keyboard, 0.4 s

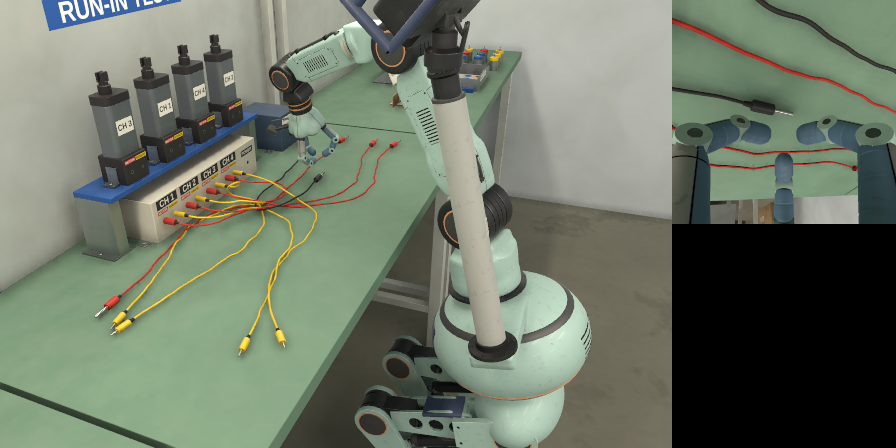R -63 572 1420, 23 95 20, 44 -28 85, 28, tips 0 -22 133, 19 11 133, -19 11 133. Base. Camera 631, -1 48 88, 100 3 0

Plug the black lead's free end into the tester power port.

> a5 f1 s2 i14 e37 j9
